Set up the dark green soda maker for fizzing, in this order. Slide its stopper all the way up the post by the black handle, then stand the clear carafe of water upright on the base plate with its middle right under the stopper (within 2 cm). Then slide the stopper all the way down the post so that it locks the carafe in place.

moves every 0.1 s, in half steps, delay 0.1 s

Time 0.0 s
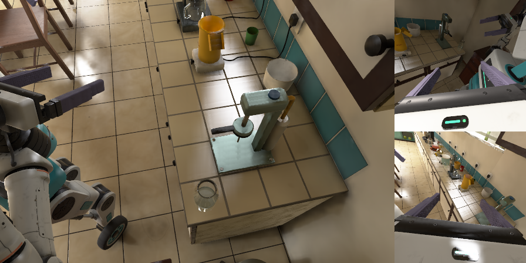C560 R437607346536548580593489465128e434632249 L376614414568552448468457416128e291642462

hold
R500504500 L500504500
R500516500e500516500 L500516500e500516500
R500530500e500530500 L500530500e500532500
R500544500e502544501 L500544500e498542499
R500548500e502548501 L500546500e498544499
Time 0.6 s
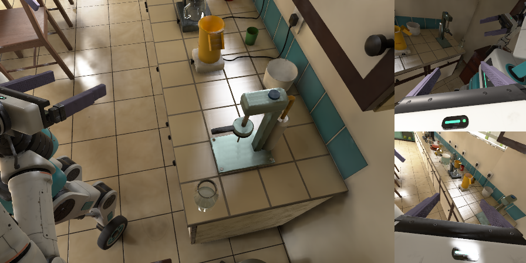C560 R437612346536548580593489465128e434636249 L376619414568552448468457416128e291646462

R500546500e500546500 L500544500e498544499
R500538500e500536500 L500538500e500538500
R500538500e500538500 L500538500e500538500
R500538500e500538500 L500538500e500538500
R500536500e500536500 L500538500e500536500
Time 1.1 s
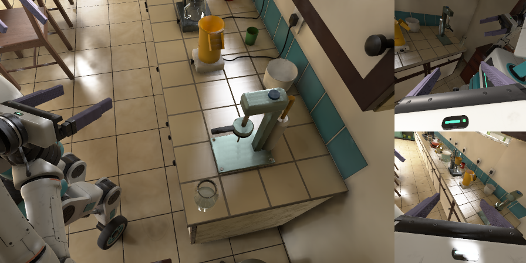C560 R437624346536548580593489465128e435648249 L376631414568552448468456416128e291657461

R500538500e500538500 L500538500e500538500
R500536500e500536500 L500536500e500536500
R500534500e500534500 L500534500e500534500
R500528500e498528499 L500528500e504528502
R500514500e496514498 L500514500e505518503
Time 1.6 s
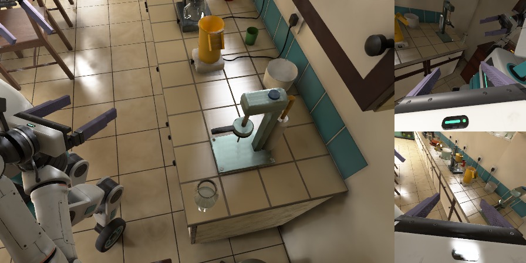C560 R437634346536548580593489465128e435658249 L376640414568552448468457416128e291667461

hold
hold
hold
hold
R517508501498506504460
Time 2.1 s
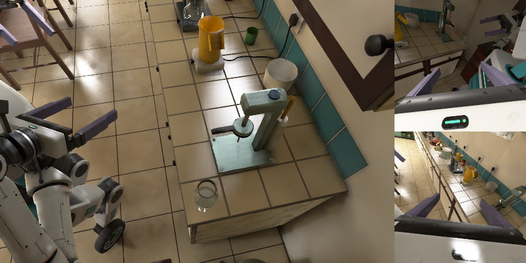C560 R437635346536548580593489465128e434659249 L376641414568552448468456416128e291670462

R536514504494512508460
R559522506492520512460
R575528509491526515500
R584530509490530517460
R587530508490532517460
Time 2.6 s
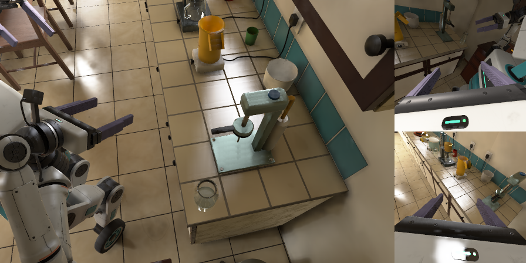C560 R451640348542558570587496451094e433655249 L376641414568552448468457416128e291670462

R587532508490532517472
R587532508488532516500
R587532508488532516500
R584532509490532517500
R584530509490532517500
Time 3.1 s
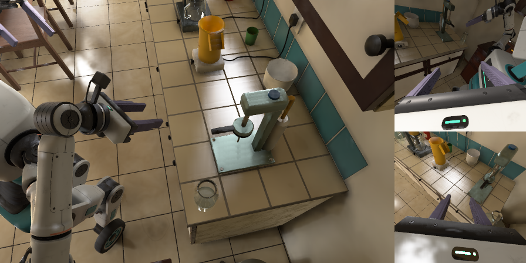C560 R474649350548573549569502428060e434640252 L376641414568552448468457416128e291670462

R584530509490532517500
R584530509490532517500
R584530509490532517500
R584532509488532516500
R583534511488530516500
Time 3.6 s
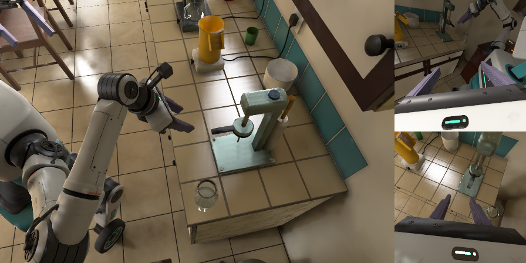C560 R497657352545585526544504410060e443624265 L376641414568552448468457416128e291670462

R581540511491530515500
R577544510493526514500
R557540509495518511500
R536530508497512505500
R518514504
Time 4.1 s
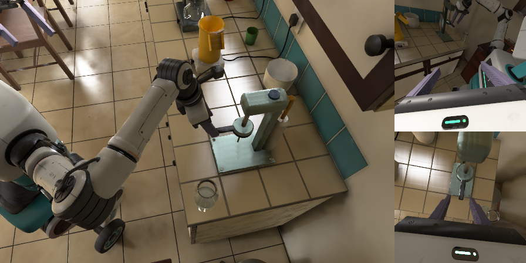C560 R516668354536593509523500403060e453615283 L376641414568552448468457416128e291670462

hold
hold
hold
R506516501
R515532501
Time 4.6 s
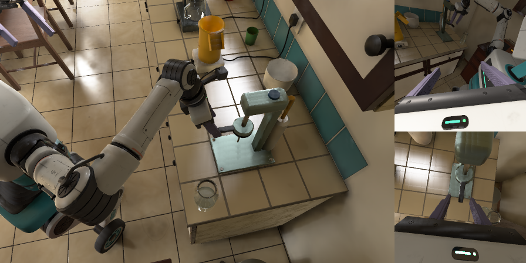C560 R517669355537593508521500402060e454615285 L376641414568552448468457416128e291670462

R522548499
R527554499
R522546499
R516532499
R507516499
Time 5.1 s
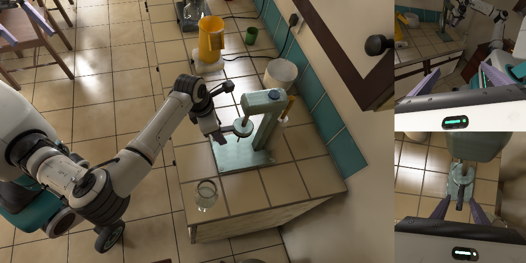C560 R523682354536593508521500402060e458620285 L376641414568552448468456416128e291670462

hold
hold
R500498500500500500460
R500500500500500500460
R500500500500500500460
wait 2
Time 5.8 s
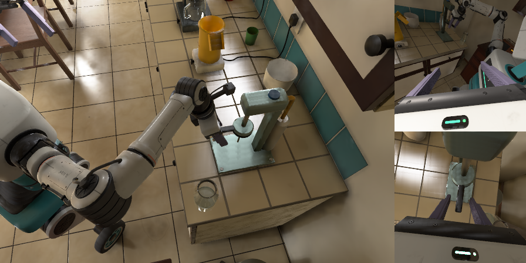C560 R524683354537593508521500402060e459620285 L376641414568552448468457416128e291670462

R500500500500500500460
R500500500498500499478
hold
R501500498500500500500
hold
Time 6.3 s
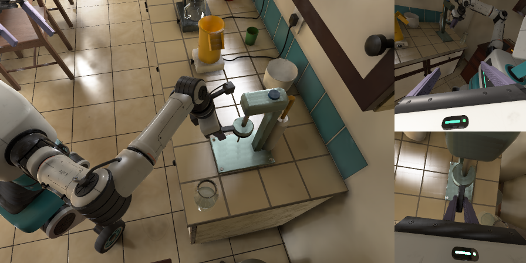C560 R524683355537593508522500402018e459620286 L376641414568552448468456416128e291670462

R500498496
R500482496
R500460496
R500432496
R500418496
R500422496
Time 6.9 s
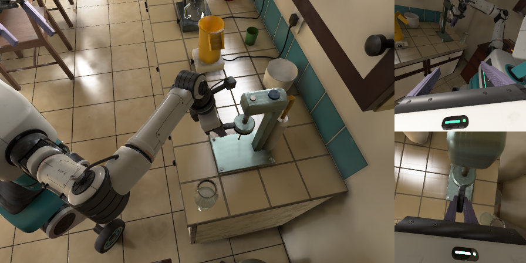C560 R524676355537593508521500402018e458618287 L376641414568552448468456416128e291670462

R500434496
R500450496
R500462496
hold
R502484496
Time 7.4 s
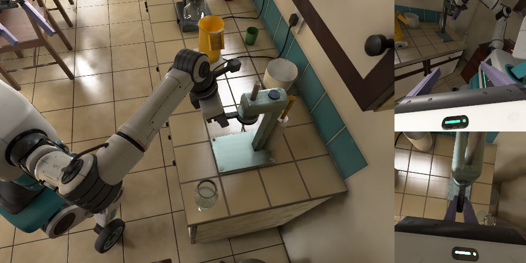C560 R524663355536593508521500402018e455613290 L376641414568552448468456416128e291670462

hold
hold
R500484496501500498528
hold
hold
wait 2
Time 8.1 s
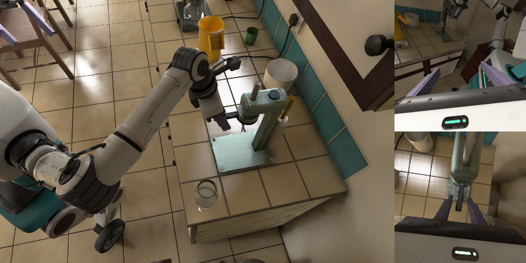C560 R523661354537593508521500402046e455612290 L376641414568552448468457416128e291670462

hold
R498500499
R482496496499500497500
R460494490500500496500
R434488485502500490500
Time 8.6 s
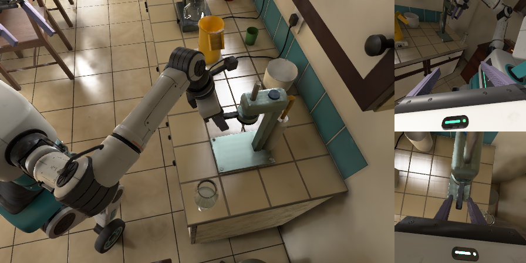C560 R521660354538592508521500402046e454612289 L376641414568552448468456416128e291670462

R419490480501504487540
R430506474499514484540
R449524472495526482540
R471534473493530481540e484494492
R485538475495532482540e505500504
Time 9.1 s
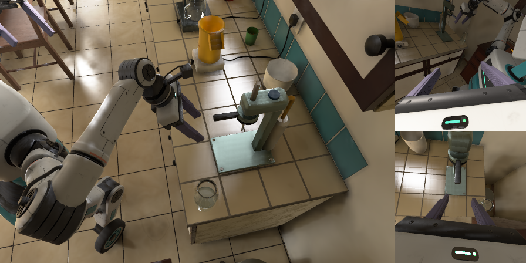C560 R504662347552585501508496400082e443611277 L376641414568552448468456416128e291670462

R492540474494532484539e516504512
R492538474492532483500e517494521
R491538476495532482500e517490530
R490538475495532482500e524496533
R490542473495532482500e524494542
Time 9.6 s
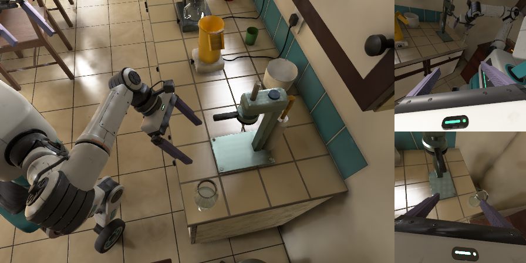C560 R501673341563575479477493403128e446610281 L376641414568552448468457416128e291670462

R492548474495532482500e522486552
R493552472493532481500
R494556471493532481500
R495560469495532482500
R496564467494530484500
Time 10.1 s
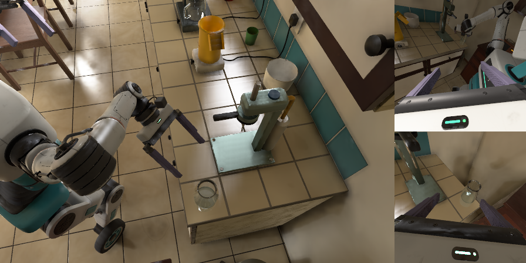C560 R499687333565561455448494415128e453607296 L376641414568552448468457416128e291670462

R497566470496530485500
R498562472496528485500
R498546477497520488500
R499530484499514493500
R499516493
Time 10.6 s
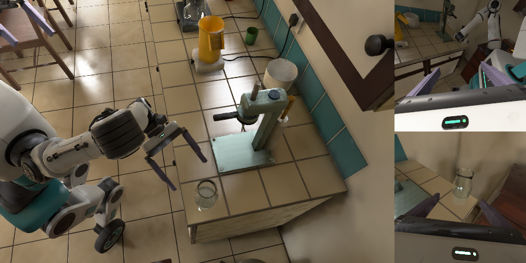C560 R499702325560550438428500430128e463613315 L376641414568552448468457416128e291670462

R498506499500502500500
hold
hold
R513510486
R527522471
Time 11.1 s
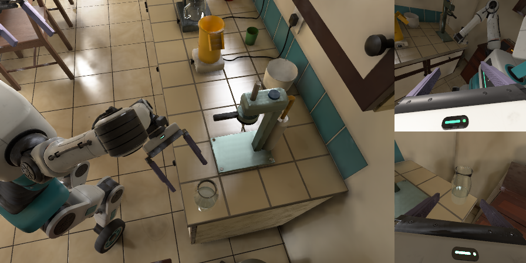C560 R499703325559550437427500432128e464614317 L376641414568552448468457416128e291670462

R544536454
R555542444
R555538444
R548528450e502508472
R539518459
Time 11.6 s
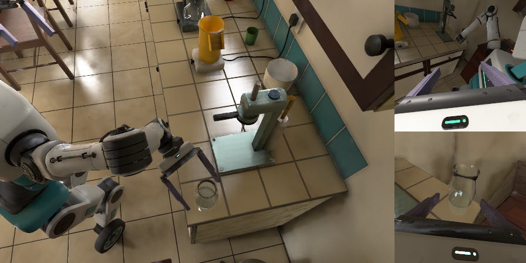C560 R512713311559550436427500432128e467620309 L376641414568552448468456416128e291670462

R528512469
R516506485
R504502495
R500500500
R500500500500500500460
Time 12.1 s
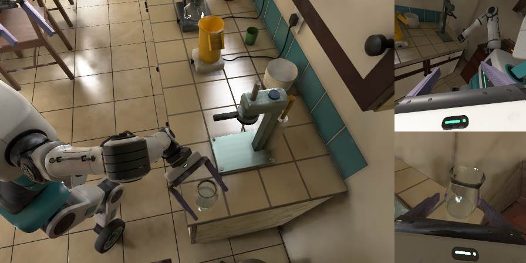C560 R517715306559550437427500432128e467621306 L376641414568552448468456416128e291670462

R499500502500500500460
R499500502500500500460
R500500500
hold
R500500500500500500460
R500500500500500500460
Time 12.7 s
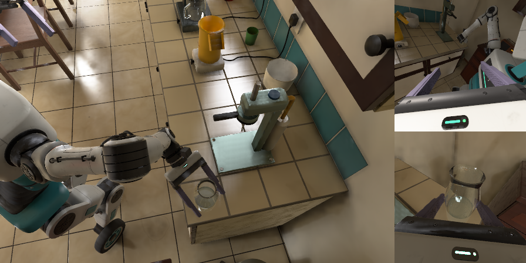C560 R517715306559550437427500432088e467621306 L376641414568552448468457416128e291670462

R500500500500500500490
R500498500500500500490
R500486500500500500490
R500472500
R499466502
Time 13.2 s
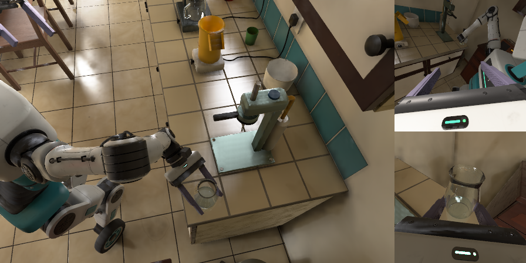C560 R517715306559550437427500432077e467620305 L376641414568552448468456416128e291670462

R499470502
R500482500
hold
hold
hold
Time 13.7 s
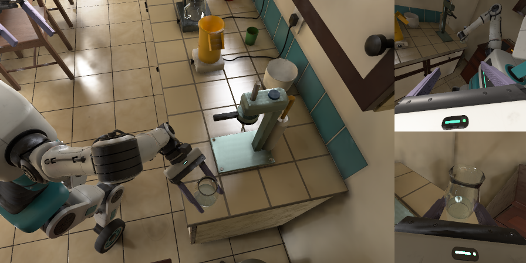C560 R517709306559550437427500432077e464616304 L376641414568552448468456416128e291670462

R503498521500492500500
R506498545500484500500
R508498568500476500500e512516503
R511500585500470500500e514520507
R512500592500466500500e512510521
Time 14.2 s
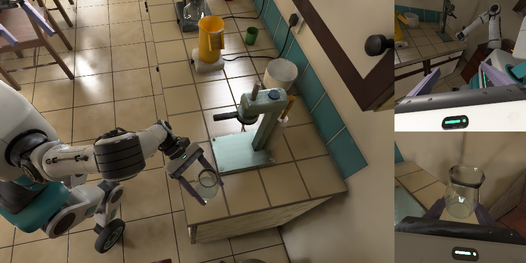C560 R518709315566550443435500424077e465618305 L376641414568552448468456416128e291670462

R514500597500464500500e508502530
R517500594502464501500e504500529
R522500585502466501500e501500522
R532500577500468500500e502500514
R541504568500468500500e504504506
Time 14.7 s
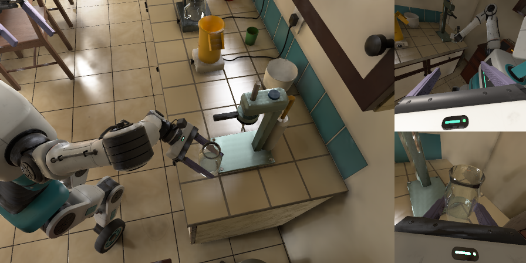C560 R523709340580550467462500408077e467619312 L376641414568552448468457416128e291670462

R552506558502468501500e503506495
R560506546502470501500e503510488
R562504533500480500500e506512492
R559500525500488500500e508512502
R552500520e507510508
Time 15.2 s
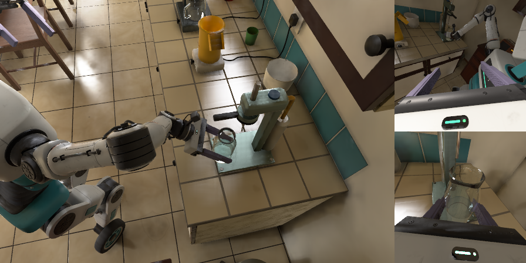C560 R537711354586550489487500401077e469622312 L376641414568552448468457416128e291670462

R546498515e506510510
R534502507e506510510
R520506505e506510507
R508504502e503506504
Re500502500
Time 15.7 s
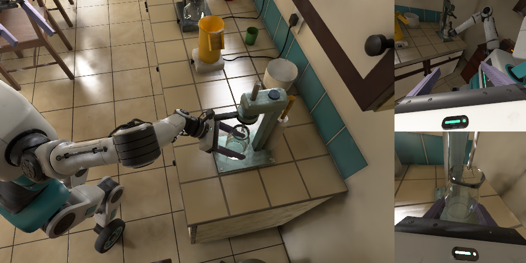C560 R548712358586550491490500401077e471625315 L376641414568552448468457416128e291670462

hold
hold
R498502499500500500525
hold
hold
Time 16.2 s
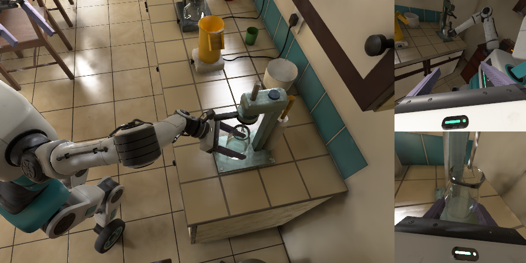C560 R548712358586550491490500401077e471625315 L376641414568552448468456416128e291670462

hold
R498500499
R479498501
R456498504
R430494509501500503500e490480502
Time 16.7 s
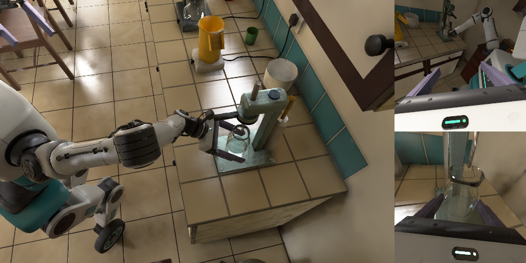C560 R546712358586550491490500401102e471625315 L376641414568552448468457416128e291670462

R410490508500500504460e484472501
R403478505499496511460e475462482
R410462499498490519460e461452455
R438446491497486525500e447448424
R467436485497484530479e443466396
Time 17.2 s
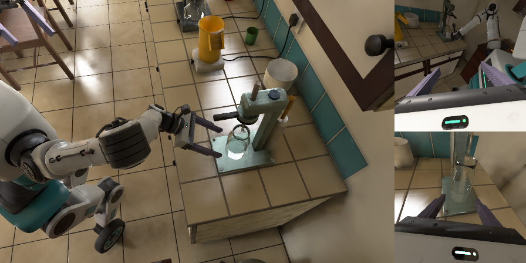C560 R523707360582557495494499400081e465616310 L376641414568552448468456416128e291670462

R484430482498482532500e445486388
R488430483497480534500e446492408
R488428483498480532500e452494433
R492424485498480532500
R502424490497484530500
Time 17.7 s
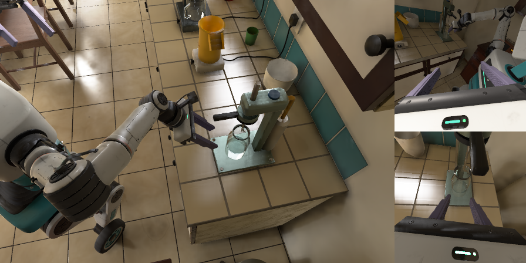C560 R517688355562578506512498401060e450611285 L376641414568552448468456416128e291670462

R512424497496490527500
R522428501495494524500
R524432505495498520500
R522448506496500514500
R517462506498500510500
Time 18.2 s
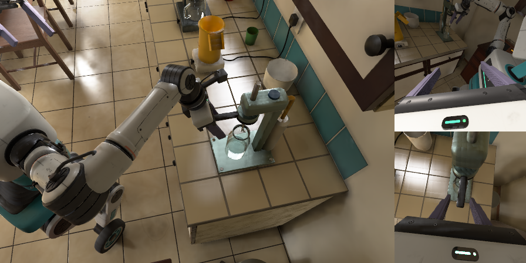C560 R521668354541591509521500402060e451611286 L376641414568552448468457416128e291670462

R512480503
R504494500
hold
hold
R500500500500500500460
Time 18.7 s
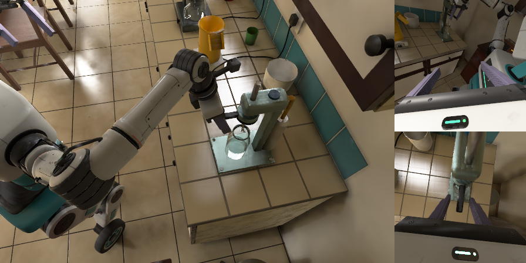C560 R523663355537593508521500402060e453610291 L376641414568552448468457416128e291670462

R500500500500500500460
R500500500500500500460
hold
R500500500500500500460
R500500500500500500473
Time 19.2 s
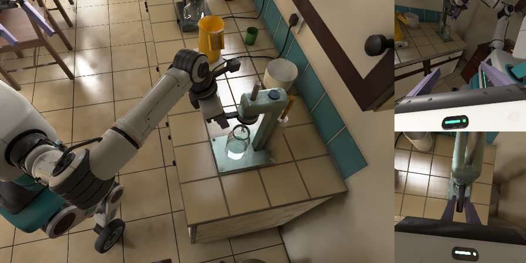C560 R523663355537593508521500402020e453610291 L376641414568552448468457416128e291670462

hold
hold
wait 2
R500504500
R500518500
R500538500
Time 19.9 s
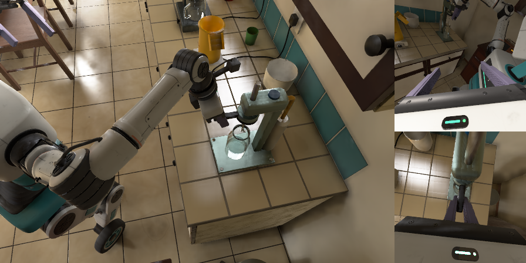C560 R523663355537593508521500402018e453610291 L376641414568552448468457416128e291670462

R500562500
R500574500
R501580498
R501578498
R501564498
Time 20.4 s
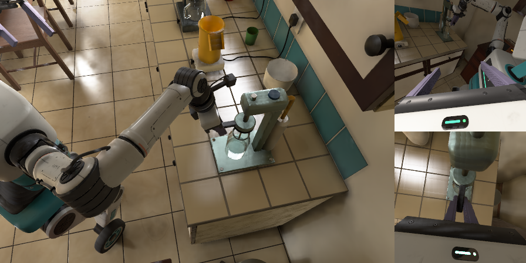C560 R523678355537592508521500402018e455614288 L376641414568552448468457416128e291670462

R500548500
R500536500
R500528500
R501520498
hold
